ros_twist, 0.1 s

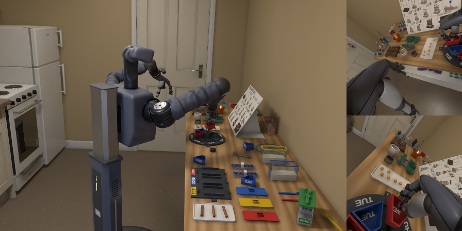R 645 -42 80, 13 8 -99, 81 57 15, 0, tips 15 40 124, 24 53 125, 7 52 125, -10 43 56, -22 42 51. L 460 200 254, 0 0 -100, -100 0 0, 96, tips 15 12 123, 23 -106 124, 6 -106 125, -10 -40 66, -21 -39 60. Base. Camera -924 -1321 744, 66 69 -29, 72 -69 3

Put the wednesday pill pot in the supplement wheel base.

right_twist: {linear: {x: 0.000, y: -0.003, z: -0.051}, angular: {x: 0.04, y: 0.02, z: -0.04}}
right_gripper: {position: 0.000}
right_thumb: {thumb_x: 0.000, thumb_y: 0.000, thumb_z: 0.000}
right_index: {index_x: 0.000, index_y: 0.000, index_z: 0.000}
right_middle: {middle_x: 0.000, middle_y: 0.000, middle_z: 0.000}
right_ring: {ring_x: 0.000, ring_y: 0.000, ring_z: 0.000}
right_little: {little_x: 0.000, little_y: 0.000, little_z: 0.000}
left_twist: {linear: {x: 0.000, y: 0.000, z: 0.000}, angular: {x: 0.00, y: 0.00, z: 0.00}}
left_gripper: {position: 0.096}
left_thumb: {thumb_x: 0.000, thumb_y: 0.000, thumb_z: 0.000}
left_index: {index_x: 0.000, index_y: 0.000, index_z: 0.000}
left_middle: {middle_x: 0.000, middle_y: 0.000, middle_z: 0.000}
left_ring: {ring_x: 0.000, ring_y: 0.000, ring_z: 0.000}
left_little: {little_x: 0.000, little_y: 0.000, little_z: 0.000}
cmd_vel: {linear: {x: 0.000, y: 0.000}, angular: {z: 0.00}}
